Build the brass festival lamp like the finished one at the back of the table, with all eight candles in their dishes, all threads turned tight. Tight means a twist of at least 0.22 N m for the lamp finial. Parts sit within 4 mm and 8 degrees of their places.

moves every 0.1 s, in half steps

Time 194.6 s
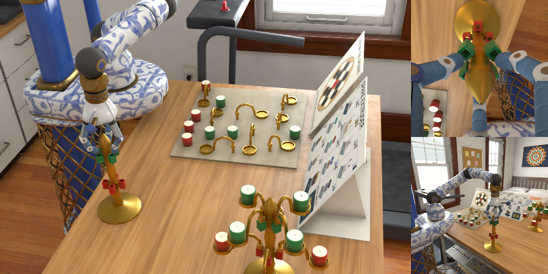C536 R423706528498600499416499554042t500471646i526514646m475514646e462636600

R500476500
R502450501t500499500i500501500m499501500
R505428509
R512420520501500498500t500497500i503502500m497502500e497470526
R537434553503496497500t500494500i505503500m495503500e514468555
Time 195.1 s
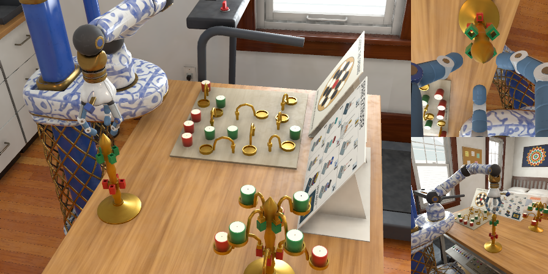C536 R424692530498600499416499554044t500470646i526515646m474515646e461631604

R563460584503486497500t500497500i503502500m497501500e531466589
R583496595503466497500t500496500i504502500m496502500e537470607
R594524591503448500500e534478607
R599540585503436500500e528486605
R601544584503430500500
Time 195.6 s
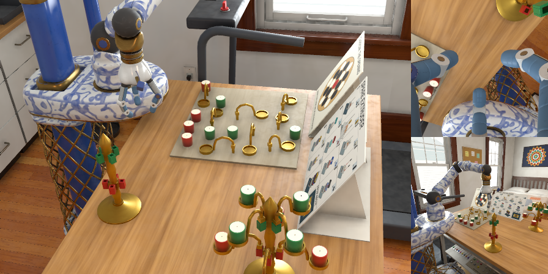C536 R448693555500600499401500516056t500464646i531518646m469518646e469624631

R597544586503430500500
R595546587500430500500
R589546590500430500500
R583544595503430500500e488492585
R575542602503430500500e482492583
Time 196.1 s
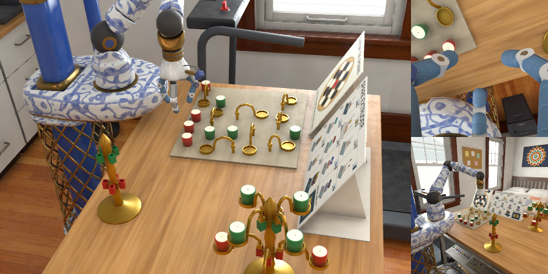C536 R470704577499600500409499459056t500464646i532518646m469518646e469621656

R569542605501430498500e473490581
R562542611501430498500e464488576
R554542615501430498500e459488570
R548540619503430500500
R541538621503430500500
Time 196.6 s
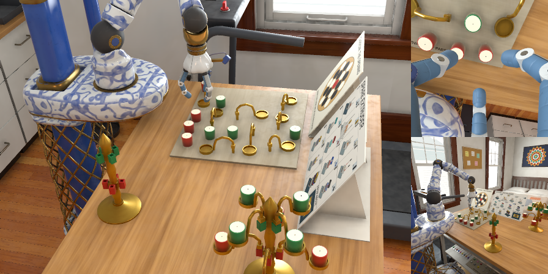C536 R486717610499600500459500409056t500464646i532518646m469518646e460619676

R539540624501430498500
R537540623501432498500e458496549
R537540620500434500500
R536544611500438500500
R526554585503454500500
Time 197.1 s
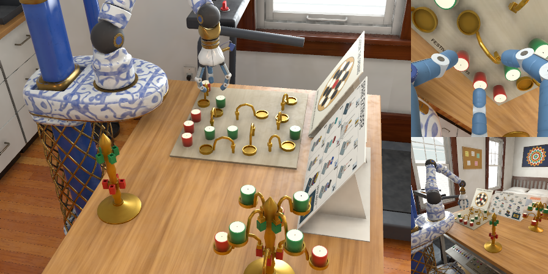C536 R496728642499600499518499402056t500464646i532518646m469518646e449618689

R516564554503470500500
R508558525503486500500e528524507
R504542508501494498500
R500522500
hold
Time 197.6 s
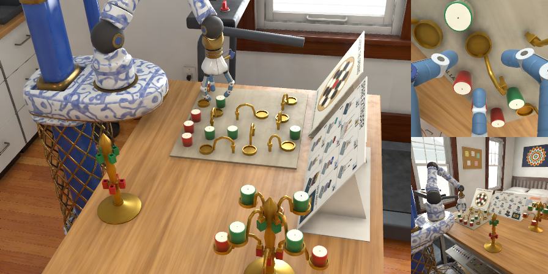C536 R497740647500600500528500404056t500464646i532518646m469518646e455623691

hold
hold
R499516502t500501500i498499500m502499500
R497536503t500505499i494497499m507496499
R499550502503500500500t500501500i499500500m502499500
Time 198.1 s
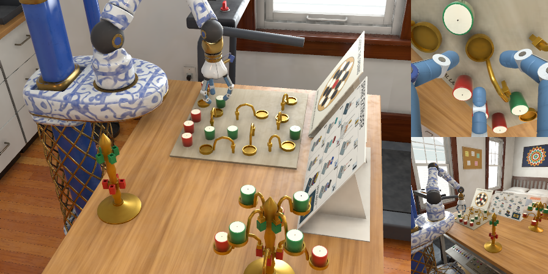C536 R497745647500600500528500404050t500467646i529516646m472516646e457625691

R498556499m499501500
R498558499i502501501e538534495
R500554500e534534496
R500540500501500498500e528526494
R498528499
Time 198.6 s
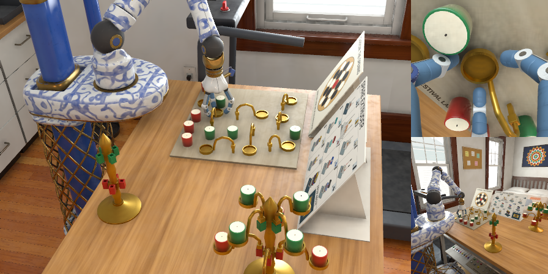C536 R497758647500600502528501404054t500465646i530518647m470518646e466633689

R498514499
R500504500
hold
R500502500502500501500
Rm500500501
hold
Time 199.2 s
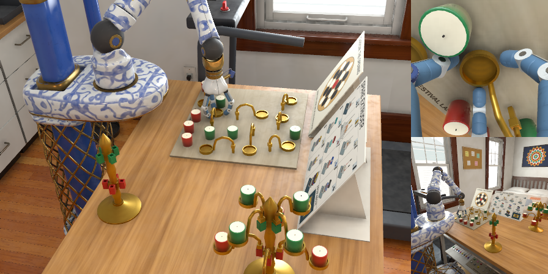C536 R497759647500600502528502404054t500465646i530517646m470517646e467634688

Rt500502500i498499500m502499501
Rt500504500i496498500m504498500
R502500501t500504500
Rt500504500i496498500m504498500
Rt500504500i496498500m504498500
R500502500t500499500m504498500
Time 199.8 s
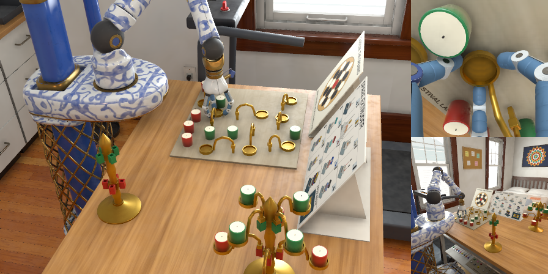C536 R497759647500600502528502404045t500470647i527516647m474515646e467634689

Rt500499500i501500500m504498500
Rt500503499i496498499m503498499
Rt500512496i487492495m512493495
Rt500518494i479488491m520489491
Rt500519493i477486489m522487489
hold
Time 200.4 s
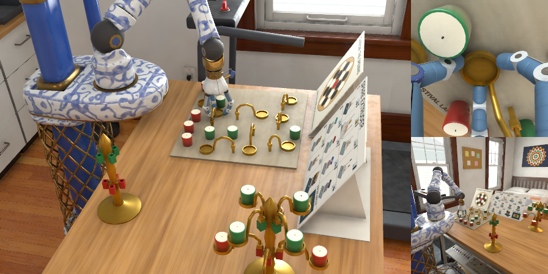C536 R497759647500600502528502404040t500472646i525515646m477514646e467634688

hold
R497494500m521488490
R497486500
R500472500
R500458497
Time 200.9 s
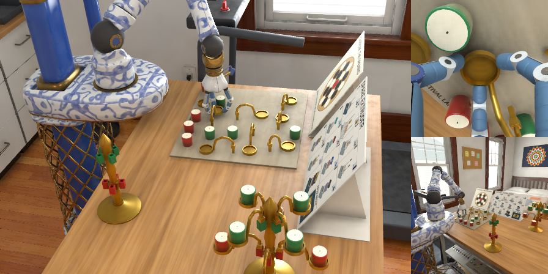C536 R497755647500600502528502404040t500472646i525515646m477514646e465632688

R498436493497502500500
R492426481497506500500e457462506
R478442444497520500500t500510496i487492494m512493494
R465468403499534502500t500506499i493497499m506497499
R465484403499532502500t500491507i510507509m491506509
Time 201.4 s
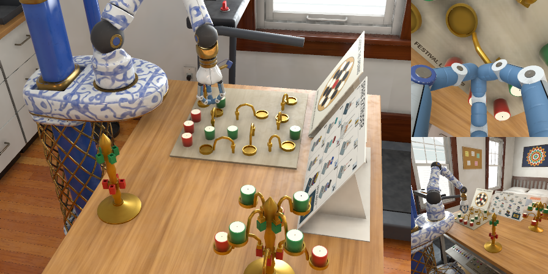C536 R492741633500600501511501401000t500490641i506503639m494503639e460623684

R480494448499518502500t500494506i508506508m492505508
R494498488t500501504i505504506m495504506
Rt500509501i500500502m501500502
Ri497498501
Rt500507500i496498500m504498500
